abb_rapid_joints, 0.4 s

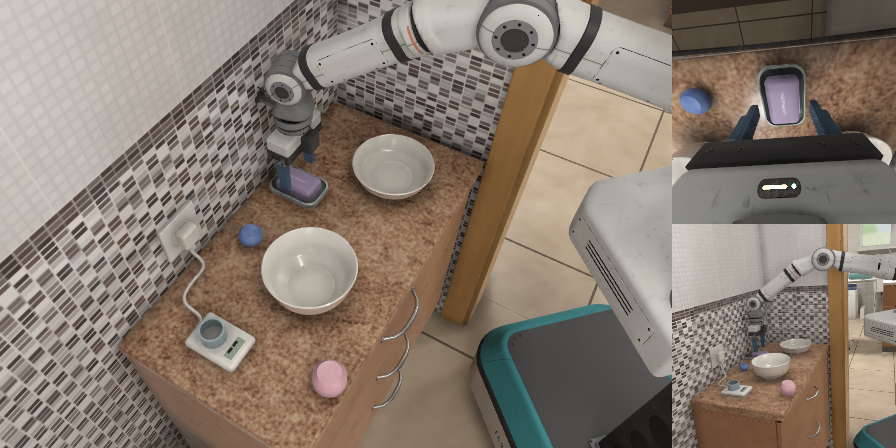R joints -59 71 53 0 56 14, 432 615 58, 0 0 -100, 71 -71 0, 72. Torso joints 492. Camera -324 724 902, 58 -14 -80, -24 -97 0
MoveAbsJ [-58.8,71.1,52.7,0.1,56.3,13.8], vmax, fine, tool0;
g_MoveTo 72.1;
Set_torso [492.0];

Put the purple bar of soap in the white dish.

MoveAbsJ [-58.7,73.4,51.1,0.0,55.5,13.8], vmax, fine, tool0;
